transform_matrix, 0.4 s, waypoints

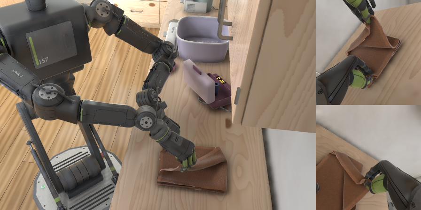R 626 186 119, 12 7 -99, 82 55 14, 0, tips 15 40 123, 21 55 125, 4 54 125, -13 49 121, -27 51 109. L 472 229 26, -7 -3 -100, -90 -43 8, 0, tips 15 -40 123, 20 -56 125, 4 -55 124, -12 -52 122, -28 -54 109. Camera 1118 -301 991, -59 45 -67, 60 80 0
right matrix: -0.553 0.825 0.118 0.626 0.833 0.548 0.075 0.186 -0.003 0.140 -0.990 0.119; gripper: 0.000; thumb: 0.015 0.040 0.123; index: 0.021 0.055 0.125; middle: 0.004 0.054 0.125; ring: -0.013 0.049 0.121; little: -0.027 0.051 0.109
left matrix: 0.426 -0.902 -0.072 0.472 -0.905 -0.425 -0.025 0.229 -0.008 0.076 -0.997 0.026; gripper: 0.000; thumb: 0.015 -0.040 0.123; index: 0.020 -0.056 0.125; middle: 0.004 -0.055 0.124; ring: -0.012 -0.052 0.122; little: -0.028 -0.054 0.109

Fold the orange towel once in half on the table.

right matrix: -0.555 0.824 0.117 0.626 0.832 0.550 0.075 0.186 -0.003 0.139 -0.990 0.119; thumb: 0.018 0.059 0.115; index: 0.020 0.042 0.120; middle: 0.004 0.049 0.122
left matrix: 0.427 -0.903 -0.054 0.470 -0.904 -0.426 -0.017 0.227 -0.008 0.057 -0.998 0.025; thumb: 0.015 -0.036 0.123; index: 0.021 -0.061 0.125; middle: 0.004 -0.064 0.125; ring: -0.012 -0.063 0.122; little: -0.029 -0.063 0.110
